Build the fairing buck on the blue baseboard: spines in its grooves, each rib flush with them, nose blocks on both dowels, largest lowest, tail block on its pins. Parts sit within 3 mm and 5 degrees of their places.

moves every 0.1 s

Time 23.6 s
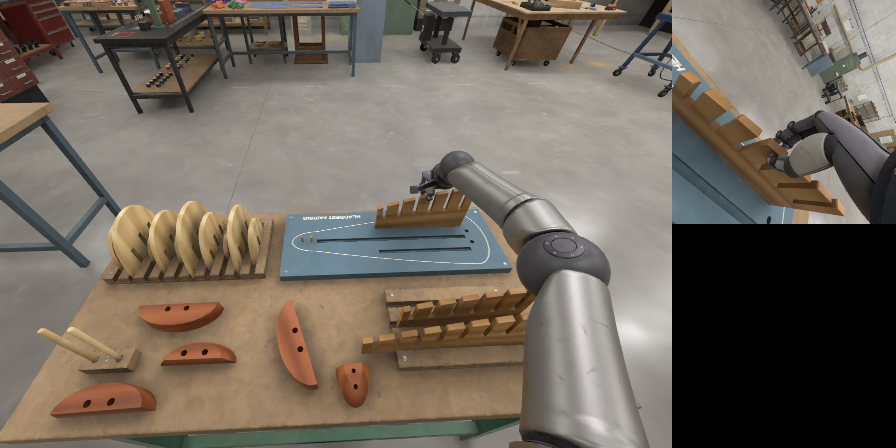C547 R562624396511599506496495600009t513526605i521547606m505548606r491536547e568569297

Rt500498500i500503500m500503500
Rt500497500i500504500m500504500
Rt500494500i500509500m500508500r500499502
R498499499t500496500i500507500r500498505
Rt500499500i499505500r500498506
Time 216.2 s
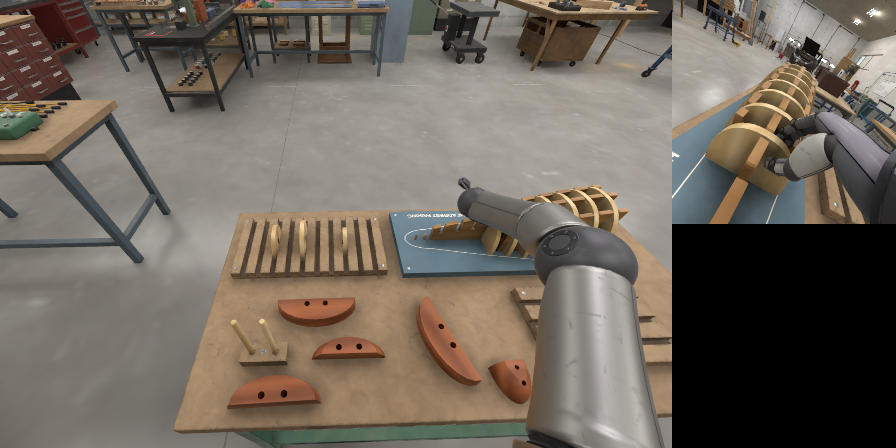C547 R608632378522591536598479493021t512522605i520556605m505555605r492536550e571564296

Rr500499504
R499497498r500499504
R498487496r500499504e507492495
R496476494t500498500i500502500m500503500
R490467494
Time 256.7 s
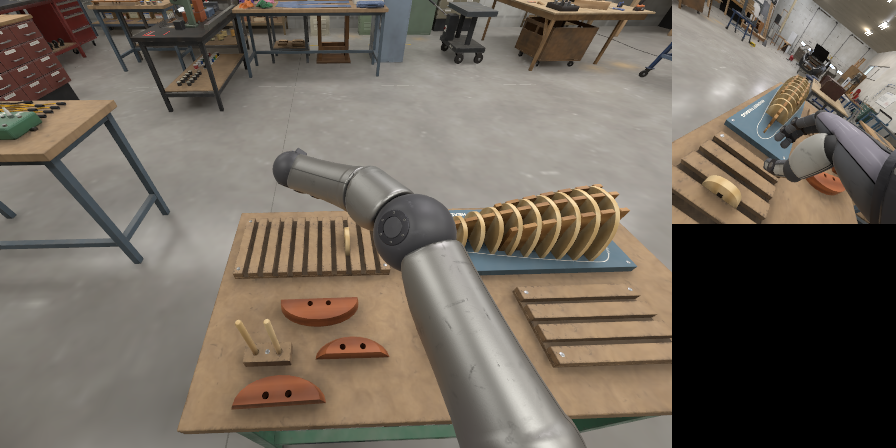C547 R507609373518594530598480503026t512520605i520559605m505559605r492534555e521556300

hold
hold
hold
hold
R500503499e502503500
R500510499e502510500
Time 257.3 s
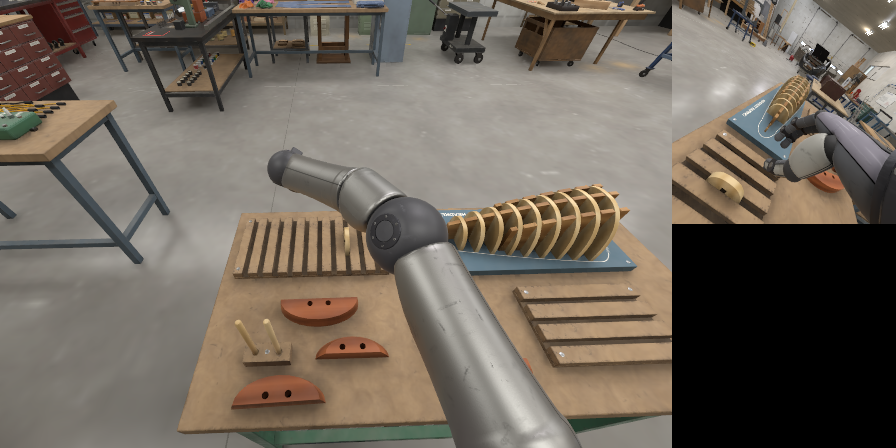C547 R506609374518594530598480503026t512520605i520559605m505559605r492534555e518557300

R500520499e501518500
R500525499e500522500
R500525499e500523500
R499523499e500523500
R499519499e500521500
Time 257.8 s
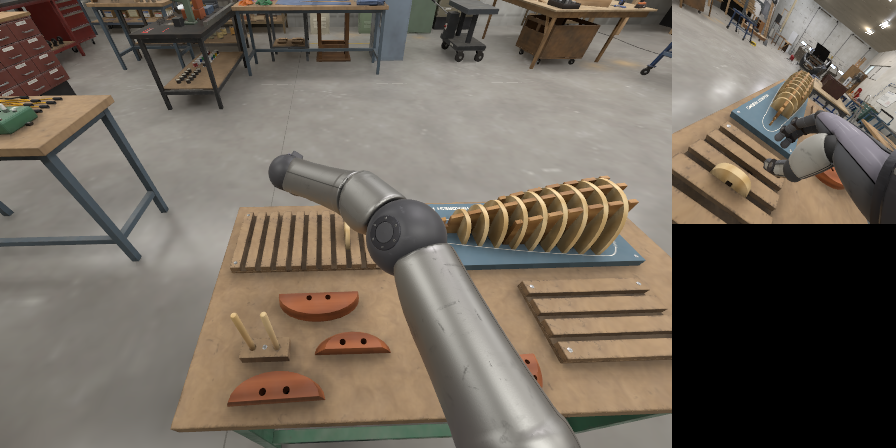C547 R506611373518594530598480503026t512520605i520559605m505559605r492534555e518558300

R500517499e501519499
R500519499e500520499
R500521499e501522499
R499521499e500523499
R499523499e500524499
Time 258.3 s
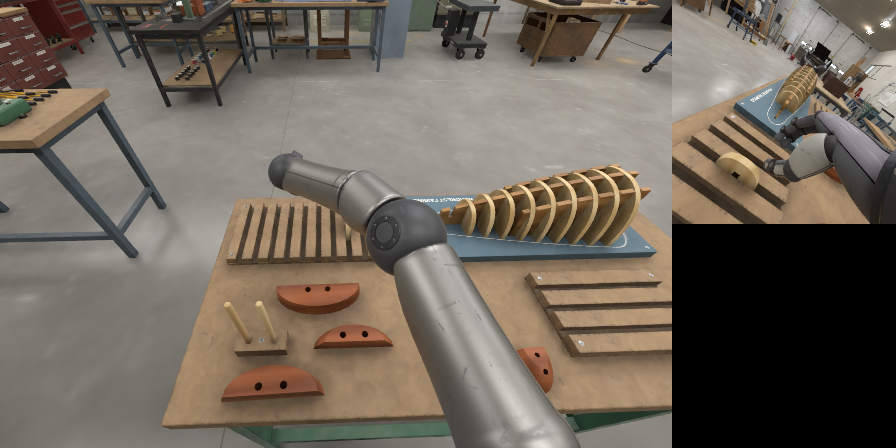C547 R506611374518594530598481503026t512520605i520559605m505559605r492534555e518558300

R500523499e501524499
R500519499e501522499
R500511499e501515499
hold
hold
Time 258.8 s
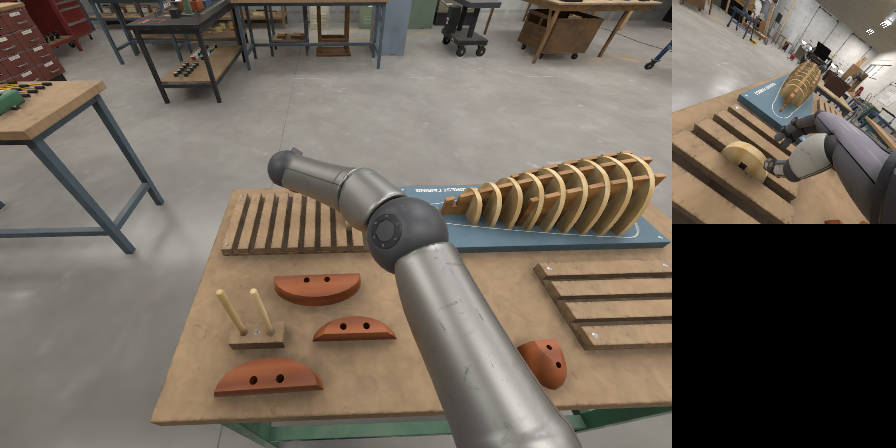C547 R506609373518594530598480503026t512520605i520559605m505559605r492534555e518557300

hold
hold
R500509499
R500517499500500501500
R500524499
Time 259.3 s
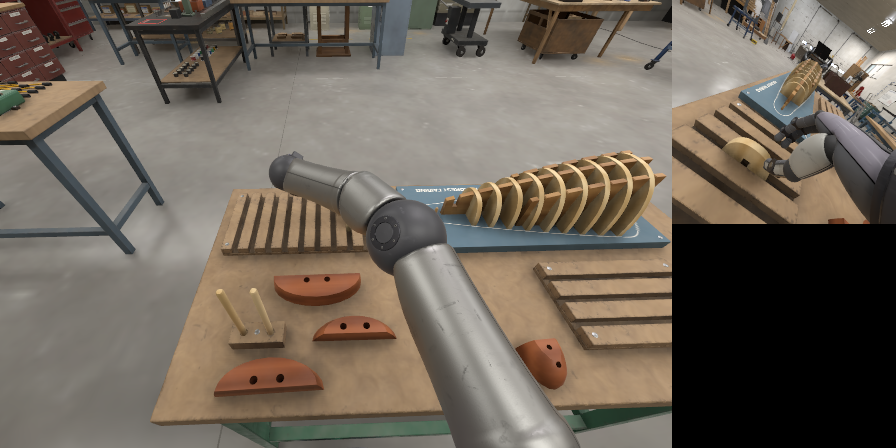C547 R506612374517594530598481503026t512520605i520559605m505559605r492534555e518558300

R500525499
R500522499
R500516499
R499509499
R499504499
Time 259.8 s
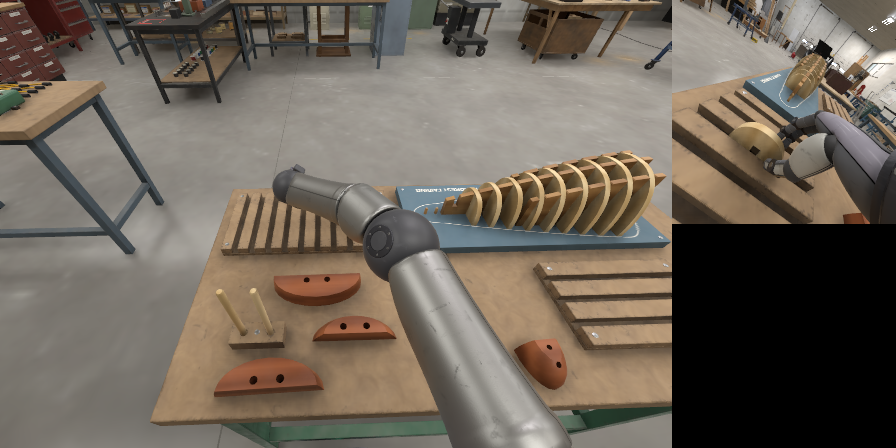C547 R506620373517594530598481503026t512520605i520559605m505559605r492534555e518562301

hold
Rt501505500i500497500m500496500
Rt501506500i500496500m500495500
Ri500496500m500495500
Rt500505500i500496500m500495500
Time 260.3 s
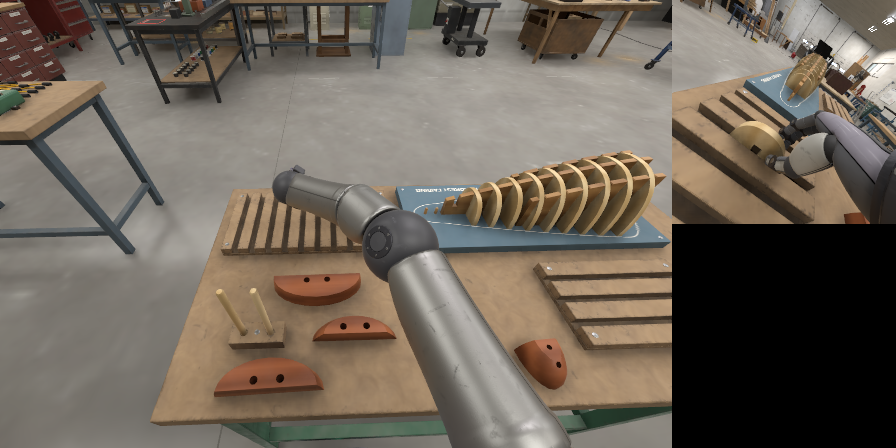C547 R506621373517594530598481503016t513526605i520555605m505554605r492534555e518563301

Rt500505500i500496500m500495500
Rt500505500i500496500m500495500
Rt500505500i500496500m500495500
Rt500500499i500495500m500500499
Rt500505498i500499499m500498498
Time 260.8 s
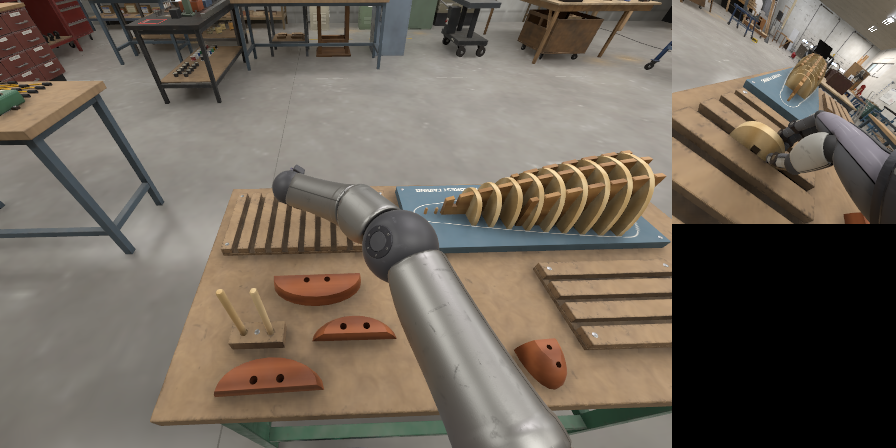C547 R506620374517594530598481503010t513528605i520550606m505550605r492534555e518563301

Rt501512496i499497499m500495498r500500499
Rt502519494i499495498m500492497r500500497
Rt502519493i499493497m499491496
Rt501517494i499492497
Rr500500498
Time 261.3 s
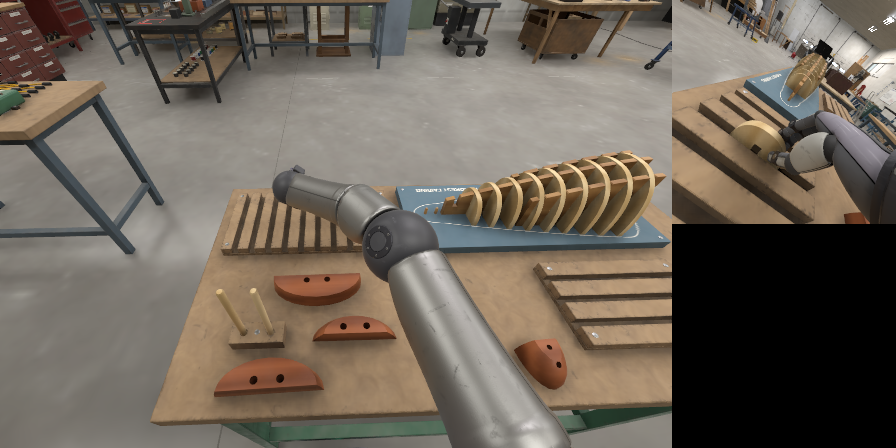C547 R506621373517594530598481503007t513531604i520551605m505550605r492534552e518563301

Rr500500498
Rm500491496r500500498
hold
Rr500500498
hold
R500494499
R500484499r500501499
R501474499
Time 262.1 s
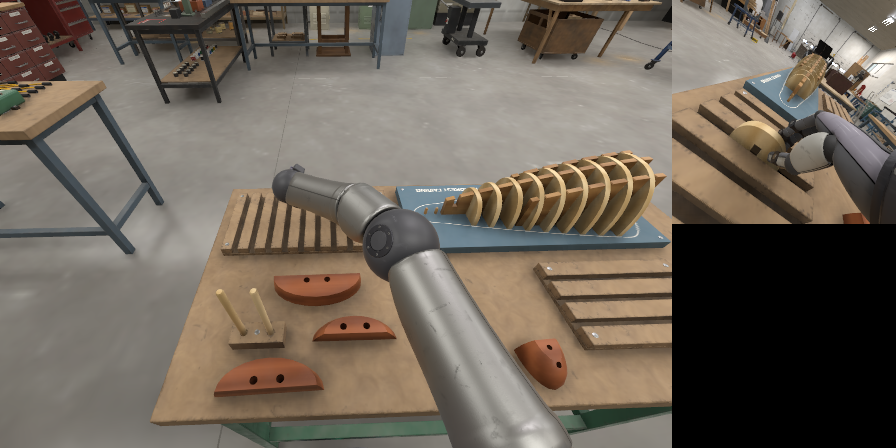C547 R506619373517594530598481503007t513531604i520551605m505550605r492534549e518562301

R502468499
R513470499r500501499e515480499
R531476501e530477500
R548482502e541475501
R557486502e545475499
